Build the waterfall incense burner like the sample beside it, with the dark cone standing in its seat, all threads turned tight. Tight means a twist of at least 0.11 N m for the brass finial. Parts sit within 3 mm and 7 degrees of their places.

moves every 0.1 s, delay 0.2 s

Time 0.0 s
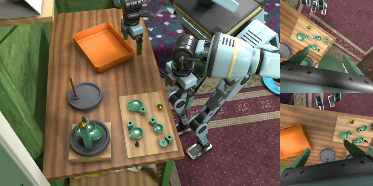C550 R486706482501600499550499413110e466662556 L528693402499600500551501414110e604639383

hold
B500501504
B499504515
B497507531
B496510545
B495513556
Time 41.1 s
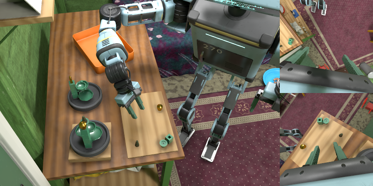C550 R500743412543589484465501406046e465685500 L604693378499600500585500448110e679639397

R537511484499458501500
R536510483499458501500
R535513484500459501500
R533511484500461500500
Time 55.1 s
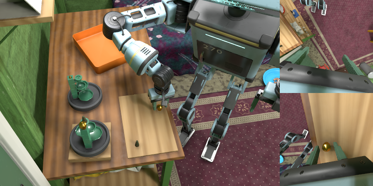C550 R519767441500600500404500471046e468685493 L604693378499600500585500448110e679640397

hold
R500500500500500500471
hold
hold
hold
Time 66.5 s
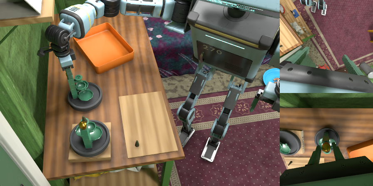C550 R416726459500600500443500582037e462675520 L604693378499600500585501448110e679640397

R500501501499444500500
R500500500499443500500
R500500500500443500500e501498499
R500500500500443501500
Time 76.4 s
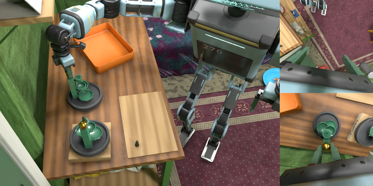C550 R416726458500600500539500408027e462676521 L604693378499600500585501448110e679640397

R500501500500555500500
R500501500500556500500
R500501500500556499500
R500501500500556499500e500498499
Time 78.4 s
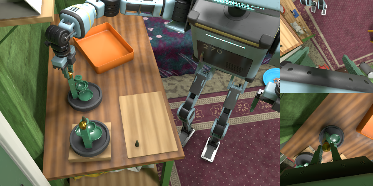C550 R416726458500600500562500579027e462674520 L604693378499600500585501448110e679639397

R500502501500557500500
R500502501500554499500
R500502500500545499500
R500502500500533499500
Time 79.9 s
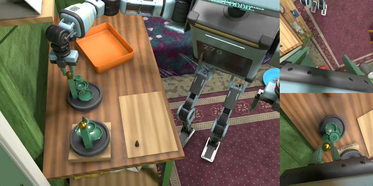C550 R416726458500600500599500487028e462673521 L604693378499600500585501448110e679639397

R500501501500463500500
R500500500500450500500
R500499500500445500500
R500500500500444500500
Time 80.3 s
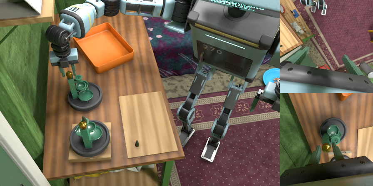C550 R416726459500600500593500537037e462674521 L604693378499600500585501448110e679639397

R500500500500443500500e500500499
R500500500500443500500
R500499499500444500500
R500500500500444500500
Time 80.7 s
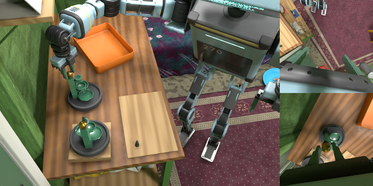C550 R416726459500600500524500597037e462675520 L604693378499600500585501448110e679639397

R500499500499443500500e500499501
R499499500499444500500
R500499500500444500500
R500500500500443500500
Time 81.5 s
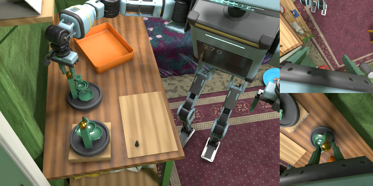C550 R416726459500600501402500521037e462676520 L604693378499600500585501448110e679639397

R500501500500443500500
R500500500500443500500e500498500 Le500500501
R500500500500444500500
R500499500500444500500
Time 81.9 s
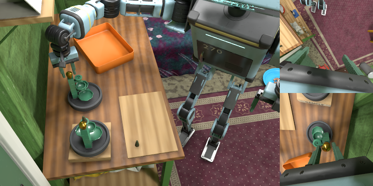C550 R416726459500600500420500441037e462676520 L604693378499600500585501448110e679639397

R500500500500444500500
R500500500499443500500
R500500500500443500500
R500500500500445500500e499499500
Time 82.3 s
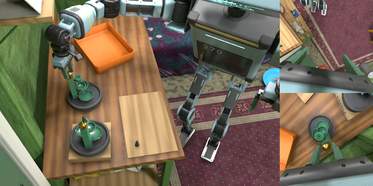C550 R416726459500600500502500400037e461677521 L604693378499600500585501448110e679639398

R500500500500456500500
R500500500500468500500
R500501500500483500500
hold
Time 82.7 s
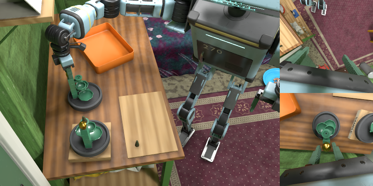C550 R416726459500600500555500416037e461677520 L604693378499600500585501448110e679639398

hold
R500500500500500500481
hold
hold
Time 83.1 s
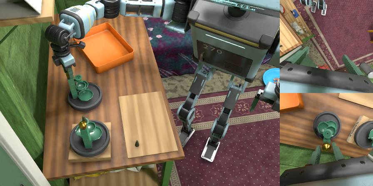C550 R416726459500600500559500419027e461677520 L604693378499600500585501448110e679639398

hold
R500500500500502500500
R500500500500509500500
R500500500500520500500
R500500500500536500500
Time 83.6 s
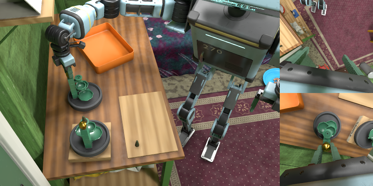C550 R416726459500600500557500418027e461677520 L604693378499600500585501448110e679639398

R500500500500549500500
R500501500500555500500e500497500 Le500501500
R500501500500557500500
R500501500500557500500
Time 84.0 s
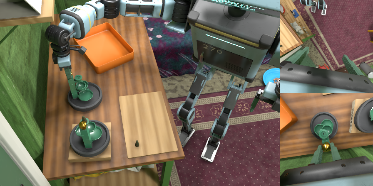C550 R416726459500600500502500400027e462676521 L604693378499600500585501448110e679639398

R500501500500556500500
R500501500500556500500
R500501500500557499500e500498500
R500502501500557499500
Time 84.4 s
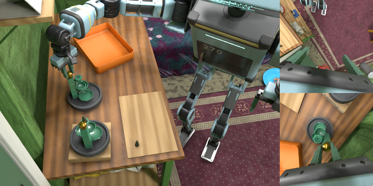C550 R416726458500600500426499433027e461676521 L604693378499600500585501448110e679639398

R500502501501556499500
R500502501501556499500
R500502500500557499500e500497499 Le500500501
R500502500500557499500 Le500504499
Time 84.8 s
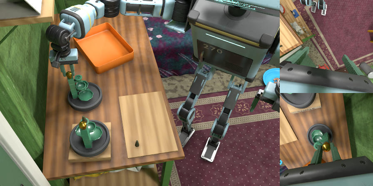C550 R416726458500600500401500511027e462676521 L604693378499600500585501448110e679638398

R500502501500557499500
R500502501500556499500
R500502501500556499500
R500502500500557499500
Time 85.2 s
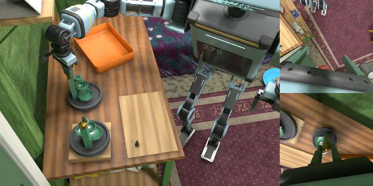C550 R416726458500600500443500582027e462675521 L604693378499600500585501448110e679640397

R500502500500557499500e501497499
R500502500500557500500
R500502501500557500500
R500502501500556500500
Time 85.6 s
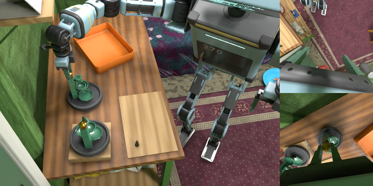C550 R416726458500600500524500597027e462674520 L604693378499600500585501448110e679639397

R500502501500556499500
R500502500500557499500e501497499
R500502500500555499500
R500502500501545499500
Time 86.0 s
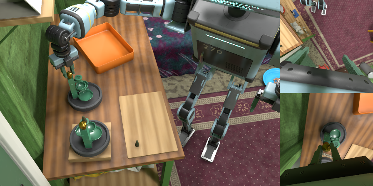C550 R416726458500600500593500536027e462674521 L604693378499600500585501448110e679639397

R500502501501532499500
R500502501500517499500
hold
R500502500500501500500
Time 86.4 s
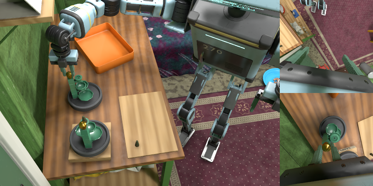C550 R416726458500600500599500488027e462674520 L604693378499600500585501448110e679640397

hold
hold
R500500500500500500500
hold
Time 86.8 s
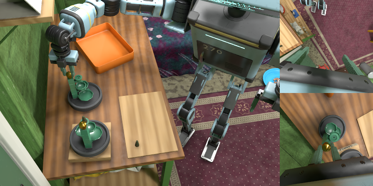C550 R416726458500600500599500485027e462674520 L604693378499600500585501448110e679640397

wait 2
R500501500500490500510
R500501500500478500500
R500501500500463500500
R500500500500451500500
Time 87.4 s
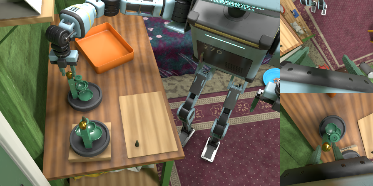C550 R416726458500600500600500508037e462674521 L604693378499600500585501448110e679640397

R500500501500446500500
R500500500500445500500
R500500500500444500500e500500499
R500499499500444500500
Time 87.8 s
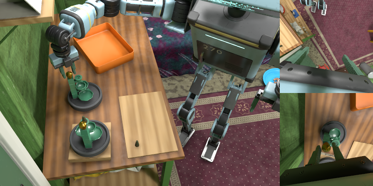C550 R416726459500600500571500571037e462675521 L604693378499600500585501448110e679640397

R500499500500444500500
R500500500500444500500
R499500500500444500500e501499500
R499500500499444500500
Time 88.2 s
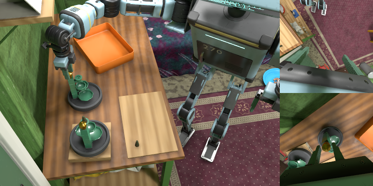C550 R416726459500600500494500600037e462676520 L604693378499600500585501448110e679639397

R500499500499444500500
R500501501500444500500
R500500500500444500500
R500500500500444500500
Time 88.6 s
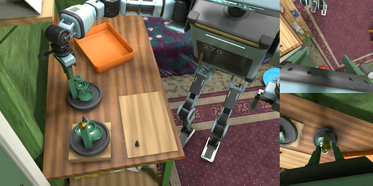C550 R416726459500600500421500562037e462676520 L604693378499600500585501448110e679639397

R500500500500444500500e500498501
R500500500500444500500
R500499499499444500500
R500501500500444500500
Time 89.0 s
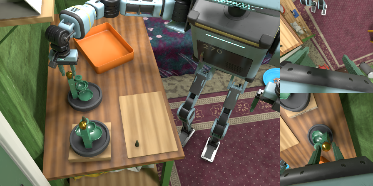C550 R416726459500600500402500482037e462676520 L604693378499600500585501448110e679639397

R500500500500444500500
R500500500500445500500
R500500500499444500500e500498501 Le500500501
R500500500500446500500
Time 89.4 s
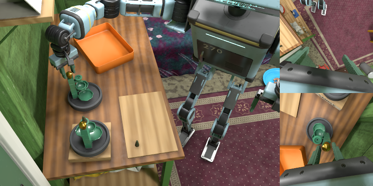C550 R416726459500600500447500415037e461677520 L604693378499600500585500448110e679639397

R500500500500456500500
R500500500500468500500
R500500500500483500500
R500500500500494500500
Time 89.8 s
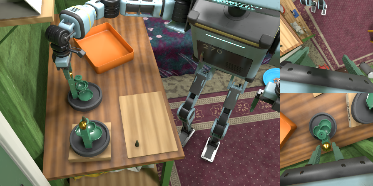C550 R416726459500600500511500401037e461677521 L604693378499600500585501448110e679639397

hold
hold
R500500500500501500481
hold
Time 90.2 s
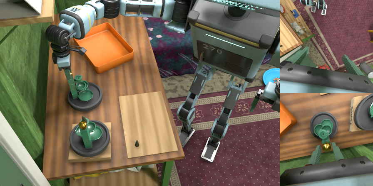C550 R416726459500600500516500401037e461677521 L604693378499600500585501448110e679639397

hold
hold
R500500500500501500500
R500500500500509500500
R500500500500519500500
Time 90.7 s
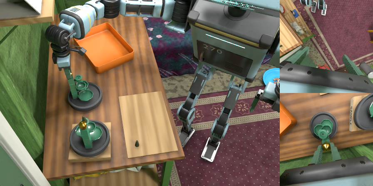C550 R416726459500600500515500401027e461677521 L604693378499600500585501448110e679639397

R500500500500533500500
R500500500500546500500
R500500500500552500500
R500500500500552500500e500496500 Le500500501
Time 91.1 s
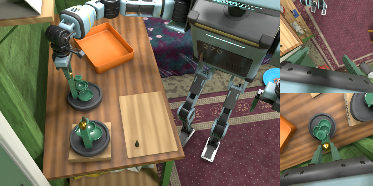C550 R416726459500600500468500405027e461677521 L604693378499600500585501448110e679639397

R500500500500552500500
R500501500500553500500
R500501500500553500500
R500501500500552499500
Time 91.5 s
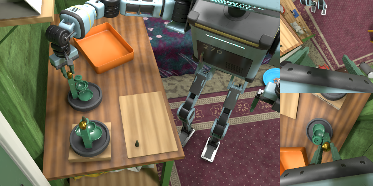C550 R416726459500600500415499447027e462676521 L604693378499600500585501448110e679639398

R500501500500552499500
R500501500500553499500e501497499 Le499500500
R500501500500553499500
R500501500500553499500
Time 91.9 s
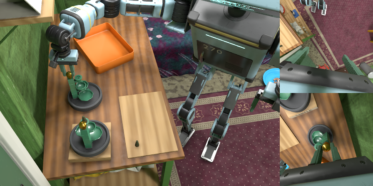C550 R416726459500600500403500523027e462676521 L604693378499600500585501448110e679639398

R500501500500553499500
R500501500500553500500
R500501500500552500500
R500501500500551500500e501497500
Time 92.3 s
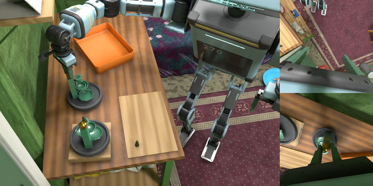C550 R416726459500600500457500590027e462676521 L604693378499600500585501448110e679639398

R500501500500542499500
R500501500500530499500
R500501500500516500500
hold
